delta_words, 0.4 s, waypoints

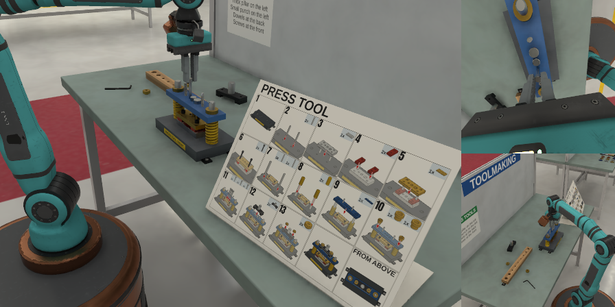R -101 370 1113, 0 100 0, -83 0 -55, 12. Base. Camera 1418, 1 48 88, 100 -3 0

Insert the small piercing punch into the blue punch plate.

R down 12 tipaway 0 close 6 B500500500
